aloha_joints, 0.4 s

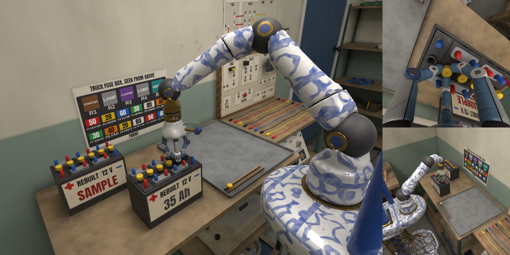R joints 5 46 44 93 -35 59 -40, 511 206 184, -3 -1 -100, -1 100 -1, 17, tips 0 -16 145, 16 8 146, -14 8 144. Torso joints 592. Base. Camera -104 615 666, 71 -55 -45, -63 -77 -4
[0.096, 0.801, 0.770, 1.618, -0.617, 1.021, -0.705, 0.12, 0.000, -0.016, 0.145, 0.016, 0.008, 0.146, -0.014, 0.008, 0.144, 0.592, 0.000, 0.000, 0.000]

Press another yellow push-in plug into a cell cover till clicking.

[0.091, 0.809, 0.764, 1.618, -0.623, 1.014, -0.701, 0.12, 0.000, -0.017, 0.145, 0.018, 0.008, 0.146, -0.015, 0.008, 0.145, 0.592, 0.000, 0.000, 0.000]
